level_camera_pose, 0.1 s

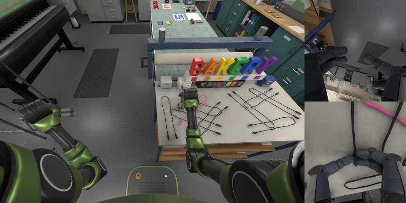R 219 748 489, -9 100 3, -30 0 -95, 4, tips 0 -11 129, 12 10 130, -12 11 131. L -482 586 320, 11 87 48, -98 19 -11, 31, tips 0 25 130, 12 -24 131, -12 -24 131. Base. Head 0 55. Camera 750, 0 82 57, 100 0 0
R555687372491600503470500405004t500500500i500500500m500500500 L379647330511587548402519489031t500500500i500500500m500500500 B500500500 E500500

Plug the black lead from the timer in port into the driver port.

R555687372491600503470500405011t500495500i500505500m500504500 L379646330511587548402519489032
